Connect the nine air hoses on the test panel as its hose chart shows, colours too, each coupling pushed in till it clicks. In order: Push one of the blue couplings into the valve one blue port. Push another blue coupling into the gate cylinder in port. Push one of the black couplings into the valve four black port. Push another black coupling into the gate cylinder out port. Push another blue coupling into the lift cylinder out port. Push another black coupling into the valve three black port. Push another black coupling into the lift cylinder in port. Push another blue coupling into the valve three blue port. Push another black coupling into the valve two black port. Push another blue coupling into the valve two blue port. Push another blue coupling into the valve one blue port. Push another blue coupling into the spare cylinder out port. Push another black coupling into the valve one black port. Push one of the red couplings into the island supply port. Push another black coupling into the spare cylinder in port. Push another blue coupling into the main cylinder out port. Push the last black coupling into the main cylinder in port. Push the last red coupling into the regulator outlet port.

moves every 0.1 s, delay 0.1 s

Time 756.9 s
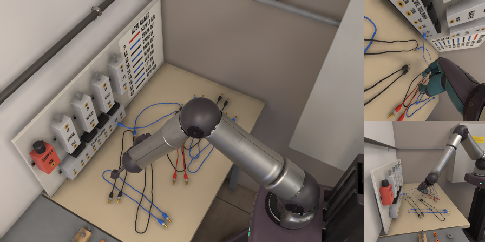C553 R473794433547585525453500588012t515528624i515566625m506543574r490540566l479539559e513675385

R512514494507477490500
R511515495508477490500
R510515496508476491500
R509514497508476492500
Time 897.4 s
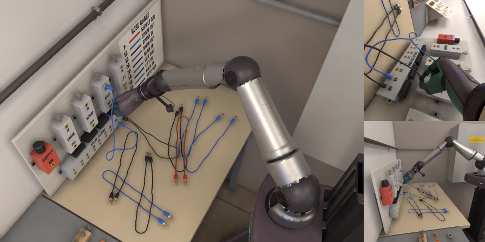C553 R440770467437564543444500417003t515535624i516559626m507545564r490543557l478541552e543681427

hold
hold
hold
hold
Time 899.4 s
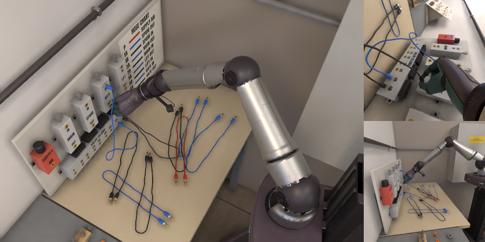C553 R440770467437564543444500417003t515535624i516559626m507545564r490543557l478541552e543681427

hold
hold
hold
hold
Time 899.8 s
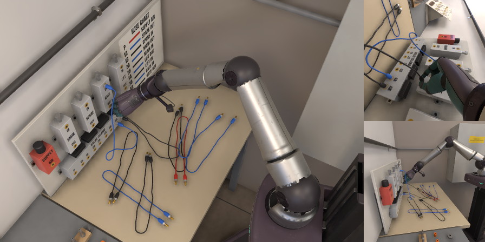C553 R440770467437564543444500417003t515535624i516559626m507545564r490543557l478541552e543681427

hold
hold
hold
hold
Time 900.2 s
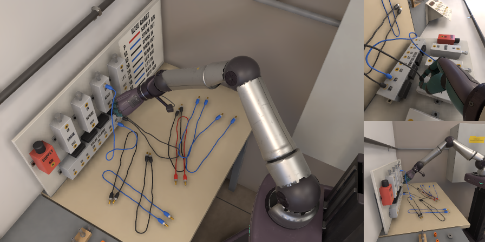C553 R440770467437564543444500417003t515535624i516559626m507545564r490543557l478541552e543681427

hold
hold
hold
hold
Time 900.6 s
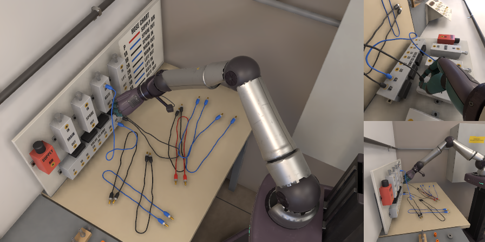C553 R440770467437564543444500417003t515535624i516559626m507545564r490543557l478541552e543681427

hold
hold
hold
hold
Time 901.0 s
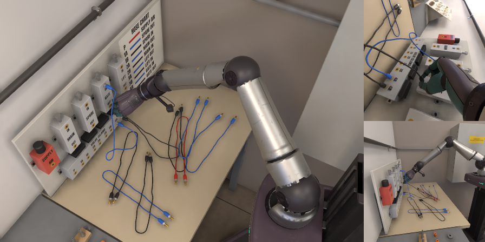C553 R440770467437564543444500417003t515535624i516559626m507545564r490543557l478541552e543681427

hold
hold
hold
hold
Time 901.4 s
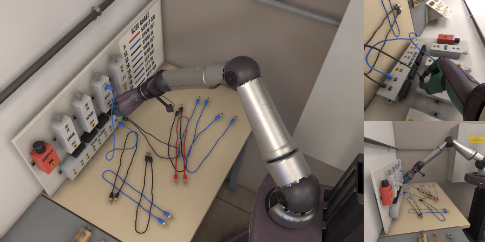C553 R440770467437564543444500417003t515535624i516559626m507545564r490543557l478541552e543681427

R501498499498497497500
R501497500496494493500
R501497500494492489500t501508498i501492497
R501497500493491488500l501500500
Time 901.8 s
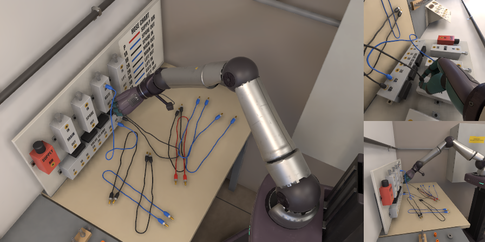C553 R440770467438567539447500415003t515535624i516559626m507545564r490543557l478541552e541682426

R502498500495493490500
R502498499497496494500
Rt501509497i502491497m500500499r500500499
Rt501511497i502489497l500501499
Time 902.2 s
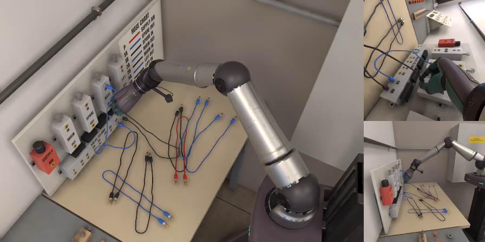C553 R440770467442575532453501412002t515535624i516559625m507545564r490543557l479541552e536684425

Rt501508498i501492498
hold
Rl500500501
hold
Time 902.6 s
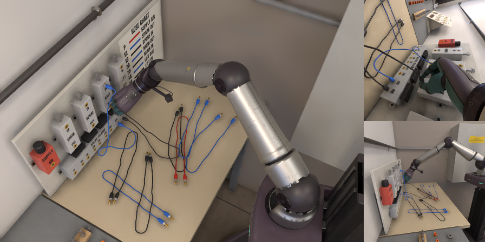C553 R440770467442575531453501412002t515535624i516559626m507545563r490543556l478542551e536684424

hold
hold
hold
hold
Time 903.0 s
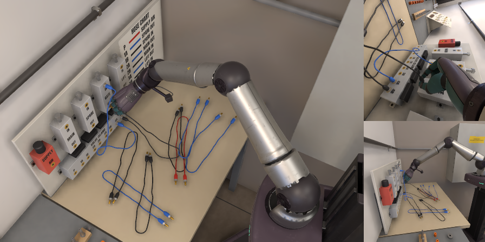C553 R440770467442575531453501412002t515535624i516559626m507545563r490543557l478542552e536684424

hold
hold
hold
hold
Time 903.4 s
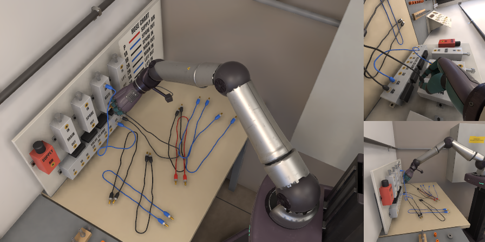C553 R440770467442575531453501412002t515535624i516559626m507545563r490543557l478542552e536684424

hold
R499499500499501499500
R498499501
R496499502499501498500
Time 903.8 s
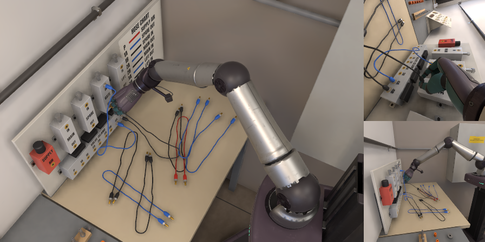C553 R440770467443576531453501412002t515535624i516559626m507545563r490543557l478542552e536684424

R496499502499501499500
R497499501t501510497i502490497l501500500
Rt501512496i502489496
Rt501513496i502487496l500500499
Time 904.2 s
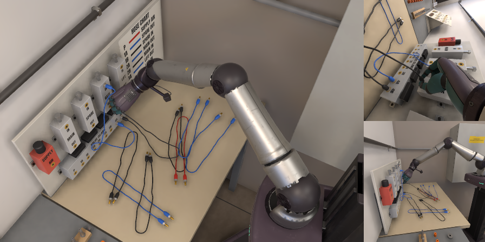C553 R439770468444576532452501412002t515535624i516559626m507545563r490543557l478542552e535685424

Rt501515495i502486495
Rt501516495i502484494
Rt502517494
Ri503484494m500500499
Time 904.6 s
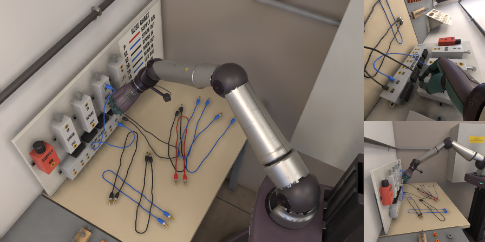C553 R439770468444576532452501412001t514535624i516558625m507545563r490543556l478542551e534685424

hold
hold
hold
hold
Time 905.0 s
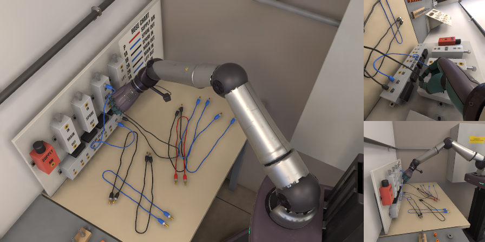C553 R439770468444576532452501412001t515536624i517558626m507545562r490543556l478542551e534685424

hold
hold
hold
hold
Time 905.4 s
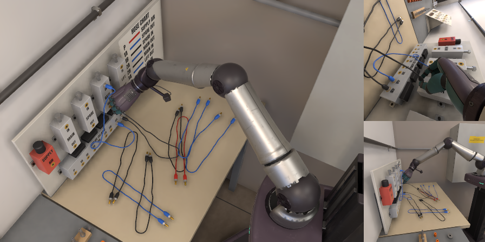C553 R439770468444576532452501412001t515536624i517558626m507545562r490543556l478542551e534685424

hold
hold
hold
R500499499t503516494r500501499
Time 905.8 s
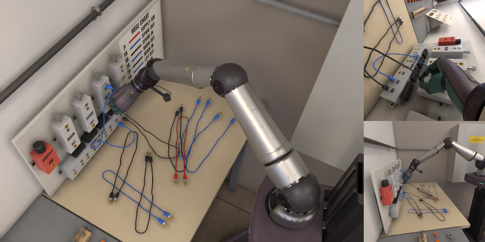C553 R439770468444576532452501412001t515536624i517558626m507545562r490543556l478542551e534685424

hold
hold
hold
R498499500t503518494i502482493
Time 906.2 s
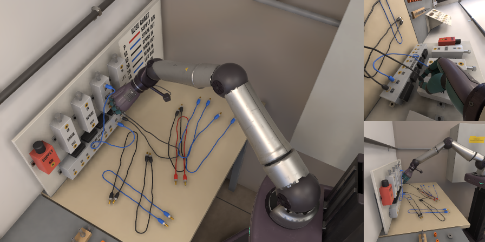C553 R439770468443576532452501412001t516536624i517558626m507545562r490544556l478542551e534685424

R497500500t503519493i502481492
R496500501499499499500
R497500501499498499500
R497500501499497499500
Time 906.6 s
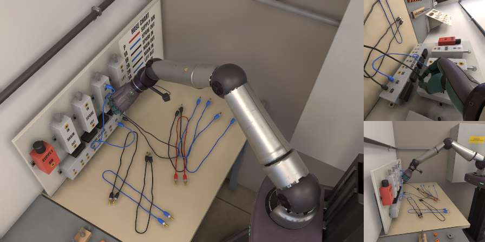C553 R438770468443576531452500412001t517536624i517558625m507545562r490544556l478542551e534686424

R498499502
R498499502500497499500
R498499502500497499500
R497499502499496499500
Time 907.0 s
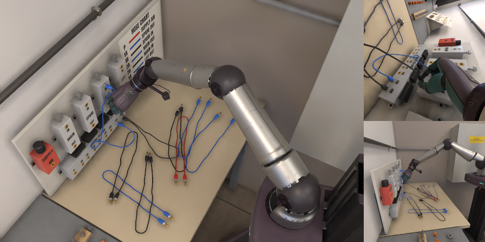C553 R438770468443577529455501411001t518536624i516558625m507545562r490544556l478542551e533688425

R497499503499495499500t500519493
R497499503499495499500
R497499503
R496499503499497500500t498519493
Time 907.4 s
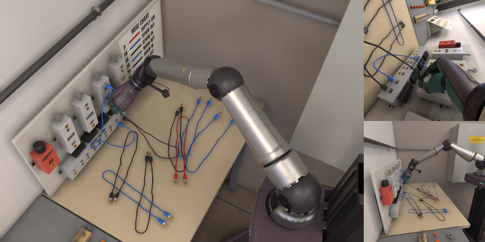C553 R438770468442577526460501409001t518536624i516558625m507545562r490544556l478542551e532690425

R495499503
hold
R494499504
hold
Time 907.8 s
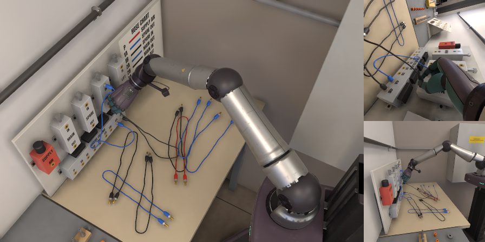C553 R438770468441577525461500408000t519536624i516558625m507545562r490544556l478542551e532691426

hold
R495498503
hold
hold
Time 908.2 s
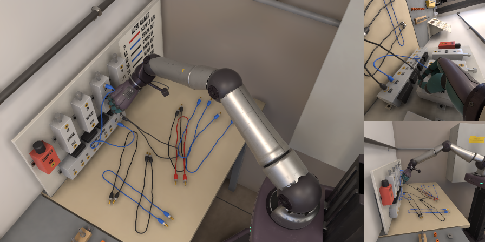C553 R437770468441577525462500408000t520536624i516558625m507545562r490544556l478542551e531692426

hold
hold
hold
hold
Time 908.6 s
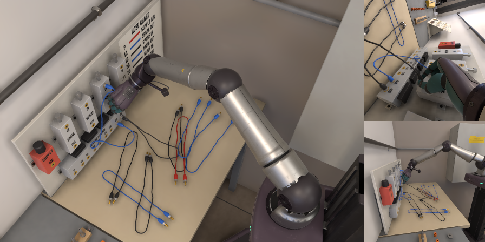C553 R437770468441577525462500408000t520536624i516558625m507545562r490544556l478542551e531692426

hold
hold
hold
R497498502500499500500
